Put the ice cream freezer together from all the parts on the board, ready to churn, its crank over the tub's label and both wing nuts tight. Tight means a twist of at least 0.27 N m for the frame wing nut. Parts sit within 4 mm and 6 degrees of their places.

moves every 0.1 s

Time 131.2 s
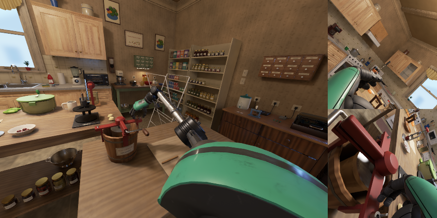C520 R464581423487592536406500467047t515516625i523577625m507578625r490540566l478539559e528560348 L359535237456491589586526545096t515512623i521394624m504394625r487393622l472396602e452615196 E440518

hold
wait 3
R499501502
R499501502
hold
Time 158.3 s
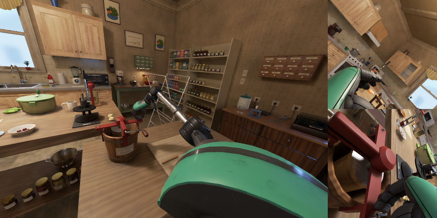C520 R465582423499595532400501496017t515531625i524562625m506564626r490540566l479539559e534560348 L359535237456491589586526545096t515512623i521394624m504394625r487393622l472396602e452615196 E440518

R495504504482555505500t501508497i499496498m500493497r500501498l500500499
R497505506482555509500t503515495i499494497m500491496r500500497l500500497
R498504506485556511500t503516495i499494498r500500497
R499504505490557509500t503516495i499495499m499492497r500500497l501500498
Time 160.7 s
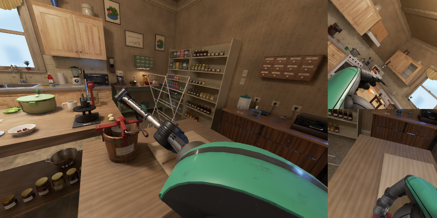C520 R465582424487592537594500534010t503533623i523552624m509563627r490543556l478541551e508564345 L359536237456491589586525545096t515512623i521394624m504394625r487393622l472396602e453615196 E440518

Rt512505500i501505501m497494497r500499502l500500502
Rt512504501r500499503l500499503
Ri500502501r500499504l501499503
Rt513508500i499500500m497493497e500505499
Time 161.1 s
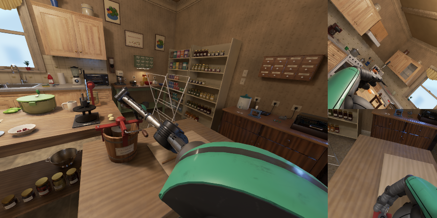C520 R465581424486592537594500534014t503532623i524557625m509563627r490542559l478540554e507564345 L359536237456491589586526545096t515512623i521394624m504394625r487393622l472396602e452615196 E440518

Ri499499500r500500501e495510496
Rt513507500i500499500r500500499l500500499e493512495
Re494509496
Rt512505500i501501500m498494497l500500501
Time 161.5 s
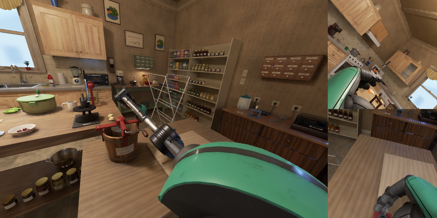C520 R465581424486592537594500534013t503532623i523556625m508563627r490542560l479540554e503568342 L359536237456491589586525545096t515512623i521394624m504394625r487393622l472396602e452615196 E440518

Rr500499501
Rt512504501m498494498r500499502
Rt513506500l500500501
Rt513509499i499498499m498492497
R499502501500500500500r499501498l500500499
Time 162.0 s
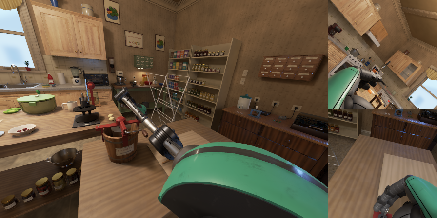C520 R465582424486592537594500534013t503532623i524557625m508563627r490541562l478540556e503568342 L359536237456491589586526545096t515512623i521394624m504394625r487393622l472396602e452615196 E440518

Rl500501498
Rr500501498
hold
R498501501500500500500
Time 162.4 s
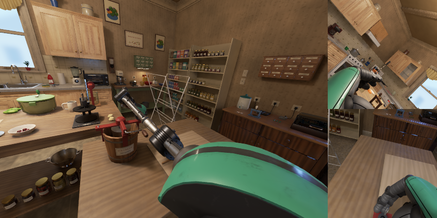C520 R465581424486592537594500535012t503533623i523555624m508563627r490542559l478541554e503569342 L359536237456491589586526545096t515512623i521394624m504394625r487393622l472396602e452615196 E440518

Rr500500499l501500499
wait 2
R499502501
R501503501499502500500t512506500i500502501m498494497
R502505501498502499500t511500501i501507502m499499498r500500502l500500502
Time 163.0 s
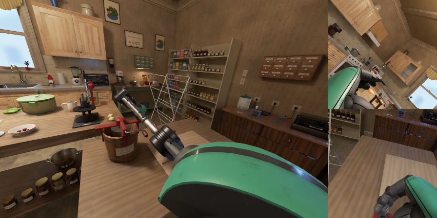C520 R465582424486592537593500536012t503533623i523556624m508563627r490542558l479541553e504569342 L359536237456491589586526545096t515512623i521394624m504394625r487393622l472396602e452615196 E440518

R502504501498501499500t510494501i501512501m499504498r500499504l501497504
R501503501498499500500t510493501i501511500m499506498l501498504
R501498501499498500500t511492501i500507500m499506499l500499503
R500490501500497500500t513493502m498504499r500500502l500500502
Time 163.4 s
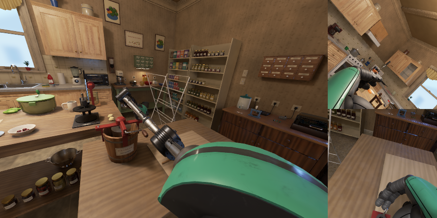C520 R466582423485593535593500537028t507526623i524568625m508570625r490541562l479539557e505569342 L359536237456491589586526545096t515512623i521394624m504394625r487393622l472396602e452615196 E440518

R498482502501494499500t514495501m498502499r500500502l500500502
R497477503500491498500t514498501m499500500r500500502
R498477502500487496500t505501500m500499501r500500502l500500501
R502479500501484495500t497502500
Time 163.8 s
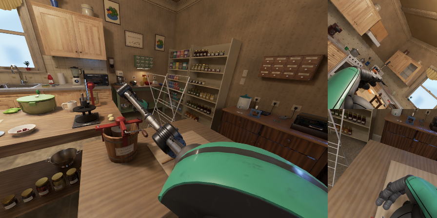C520 R466572424484593533587498549034t521521625i524569625m506571625r490541565l479539559e507567344 L359536237456491589586526545096t515512623i521394624m504394625r487393622l472396602e452615196 E440518

R510485498502482495500t494503500m500499500
R519490496502482496500
R526495493503481496500
R530498491503481496500e562504501
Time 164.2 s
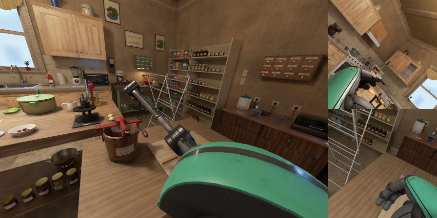C520 R473567421481593532571491569030t515524625i524569625m506570625r490541566l479539559e522570345 L359536237456491589586526545096t515512623i521394624m504394625r487393622l472396602e452615196 E440518

R531499491503481496500e565498498
R530499491502482496500e562495493
R529501490502481495500e555500488
R527502491502481495500
